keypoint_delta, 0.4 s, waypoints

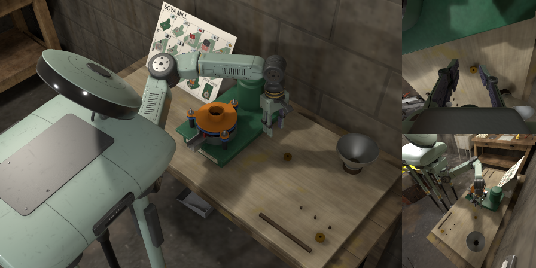R 203 1144 1122, 6 100 -6, 86 -2 52, 44. Base. Camera 1285, -4 72 69, 100 5 0

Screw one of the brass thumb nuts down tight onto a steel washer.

R559559447511499492465501537 B500500500
